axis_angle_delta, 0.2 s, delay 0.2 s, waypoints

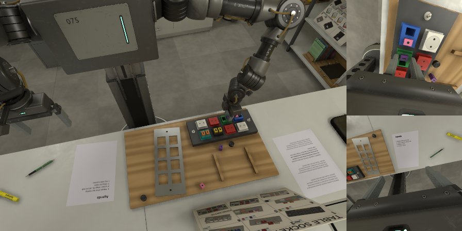R 367 -202 428, 0 0 -100, 0 -100 0, 110. L 254 477 77, 0 0 -100, 100 0 0, 32. Base. Camera 745 130 935, -54 7 -84, 20 98 -4

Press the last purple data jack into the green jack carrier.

right position: 0.0 0.0 0.0
left position: 4.5 -3.0 2.0; rotation: 0.02 0.05 -1.00 8.0; gripper: 3.4
base: 0.0 0.0 0.1
